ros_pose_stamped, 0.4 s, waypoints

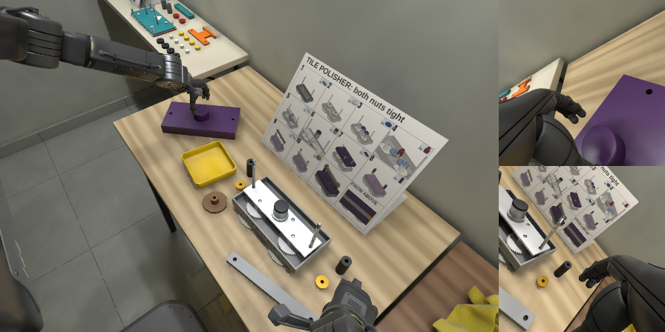R 403 -229 172, 0 1 -100, 96 26 0, 72, tips 13 -3 104, 20 82 105, 5 82 105, -8 34 56, -18 33 50. L 544 457 88, 0 0 -100, -86 -50 0, 66, tips 13 0 105, 20 -79 106, 6 -78 105, -8 -34 56, -18 -33 50. Base. Camera 213 -239 724, 38 49 -79, 80 -60 0
right_pose: {position: {x: 0.4031, y: -0.2291, z: 0.1717}, orientation: {x: -0.607, y: -0.795, z: -0.003, w: 0.000}}
right_gripper: {position: 0.0722}
right_thumb: {thumb_x: 0.0128, thumb_y: -0.0030, thumb_z: 0.1043}
right_index: {index_x: 0.0201, index_y: 0.0819, index_z: 0.1052}
right_middle: {middle_x: 0.0054, middle_y: 0.0818, middle_z: 0.1054}
right_ring: {ring_x: -0.0081, ring_y: 0.0340, ring_z: 0.0559}
right_little: {little_x: -0.0175, little_y: 0.0330, little_z: 0.0503}
left_pose: {position: {x: 0.5442, y: 0.4571, z: 0.0881}, orientation: {x: -0.867, y: 0.498, z: -0.001, w: 0.001}}
left_gripper: {position: 0.0657}
left_thumb: {thumb_x: 0.0126, thumb_y: -0.0001, thumb_z: 0.1049}
left_index: {index_x: 0.0202, index_y: -0.0786, index_z: 0.1058}
left_middle: {middle_x: 0.0056, middle_y: -0.0783, middle_z: 0.1049}
left_ring: {ring_x: -0.0082, ring_y: -0.0338, ring_z: 0.0556}
left_little: {little_x: -0.0177, little_y: -0.0327, little_z: 0.0499}
base: {forward: 0.0000, left: 0.0000, turn_left: 0.000}

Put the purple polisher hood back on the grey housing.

right_pose: {position: {x: 0.4029, y: -0.2296, z: 0.1720}, orientation: {x: -0.607, y: -0.795, z: -0.003, w: 0.000}}
right_gripper: {position: 0.0735}
right_thumb: {thumb_x: 0.0129, thumb_y: -0.0042, thumb_z: 0.1036}
right_index: {index_x: 0.0200, index_y: 0.0828, index_z: 0.1060}
right_middle: {middle_x: 0.0053, middle_y: 0.0816, middle_z: 0.1053}
right_little: {little_x: -0.0173, little_y: 0.0330, little_z: 0.0504}
left_pose: {position: {x: 0.5426, y: 0.4559, z: 0.0528}, orientation: {x: -0.866, y: 0.500, z: 0.000, w: 0.001}}
left_gripper: {position: 0.0660}
left_thumb: {thumb_x: 0.0127, thumb_y: -0.0002, thumb_z: 0.1049}
left_index: {index_x: 0.0201, index_y: -0.0787, index_z: 0.1058}
left_middle: {middle_x: 0.0056, middle_y: -0.0791, middle_z: 0.1058}
left_ring: {ring_x: -0.0083, ring_y: -0.0330, ring_z: 0.0551}
left_little: {little_x: -0.0175, little_y: -0.0326, little_z: 0.0497}
base: {forward: -0.0002, left: 0.0000, turn_left: 0.000}
